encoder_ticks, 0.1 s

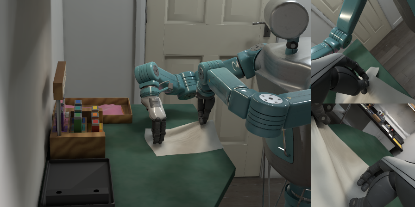R joints 80 18 -48 82 81 -86 -40, 580 -36 815, 0 1 -100, -1 100 1, 28, tips 15 18 124, 21 62 125, 4 59 126. L joints 108 28 -82 114 101 -61 -12, 425 -19 874, 0 0 -100, 12 99 0, 0, tips 17 -53 121, 22 -65 124, 5 -42 123. Torso joints 132. Base. Camera 945 1324 1416, -24 -92 -32, -97 24 4
2957,2252,1504,2977,2972,1069,1598,28,15,18,124,21,62,125,4,59,126,3280,2364,1112,3348,3195,1356,1914,0,17,-53,121,22,-65,124,5,-42,123,132,0,0,2048

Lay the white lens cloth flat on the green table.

2953,2252,1505,2976,2972,1071,1594,22,15,20,124,21,58,125,4,53,125,3280,2364,1112,3347,3196,1355,1913,0,17,-61,117,21,-59,122,5,-40,122,132,0,0,2048
